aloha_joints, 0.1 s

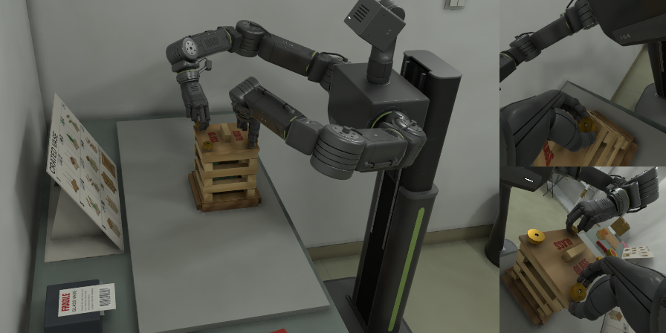R joints 107 36 -98 79 135 -76 -63, 527 -102 1057, 0 0 -100, -22 98 0, 32, tips 13 17 105, 20 62 106, 6 61 106, -9 34 56, -18 32 50. L joints 111 36 -96 107 132 -64 -45, 404 19 1055, 1 1 -100, 33 94 1, 20, tips 14 -22 104, 20 -56 105, 5 -54 105, -8 -34 48, -18 -35 43. Torso joints 669. Base. Camera 769 1275 1788, -24 -82 -53, -97 25 5
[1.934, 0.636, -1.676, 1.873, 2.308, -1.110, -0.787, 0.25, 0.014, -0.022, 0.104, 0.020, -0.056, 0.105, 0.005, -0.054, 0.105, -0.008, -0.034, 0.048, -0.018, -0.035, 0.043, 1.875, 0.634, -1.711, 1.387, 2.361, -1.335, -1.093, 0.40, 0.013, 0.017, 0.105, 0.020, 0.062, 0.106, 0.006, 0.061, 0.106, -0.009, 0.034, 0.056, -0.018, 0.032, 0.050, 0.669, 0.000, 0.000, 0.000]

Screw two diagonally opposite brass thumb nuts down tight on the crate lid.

[1.874, 0.574, -1.625, 1.764, 2.392, -1.275, -1.056, 0.07, 0.012, -0.032, 0.101, 0.019, -0.048, 0.103, 0.005, -0.048, 0.103, -0.008, -0.035, 0.048, -0.018, -0.035, 0.043, 1.866, 0.621, -1.704, 1.368, 2.368, -1.363, -1.133, 0.40, 0.013, 0.017, 0.105, 0.020, 0.061, 0.106, 0.006, 0.061, 0.106, -0.009, 0.033, 0.055, -0.018, 0.032, 0.050, 0.668, 0.000, 0.000, 0.000]
